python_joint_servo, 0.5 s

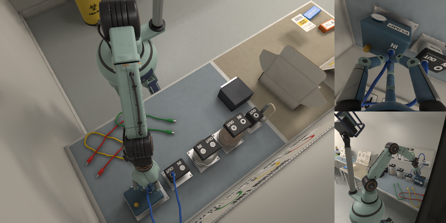R joints 24 29 90 4 30 -105, 559 -263 142, 33 -17 -93, 21 97 -11, 5, tips 0 -12 146, 7 4 145, -10 7 146. Torso joints 243. Base. Camera 670 -241 991, -35 22 -91, 56 83 -2
arm.servo_j([0.421, 0.510, 1.576, 0.068, 0.529, -1.837])
arm.gripper.move(0.005)
arm.move_thumb(0.000, -0.012, 0.146)
arm.move_index(0.007, 0.004, 0.145)
arm.move_middle(-0.010, 0.007, 0.146)
torso.move(0.243)
base.move(0.000, 0.000, 0.000)

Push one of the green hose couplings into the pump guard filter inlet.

arm.servo_j([0.420, 0.454, 1.598, 0.066, 0.569, -1.822])
arm.gripper.move(0.030)
arm.move_thumb(0.000, -0.023, 0.147)
arm.move_index(0.020, 0.011, 0.146)
arm.move_middle(-0.021, 0.012, 0.146)
